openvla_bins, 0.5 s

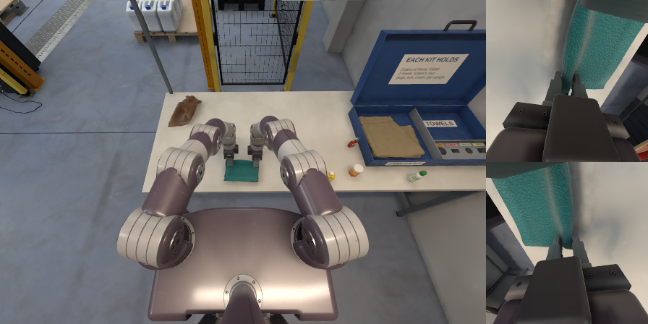R 69 3 1041, 0 65 76, 0 -76 65, 24. L -68 -3 1043, 0 63 77, 0 77 -63, 23. Base. Head 0 62. Camera 1757, 0 -47 -88

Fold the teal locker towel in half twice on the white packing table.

128 122 125 133 128 128 118 128 122 125 132 128 128 122 128 128 128 128 128
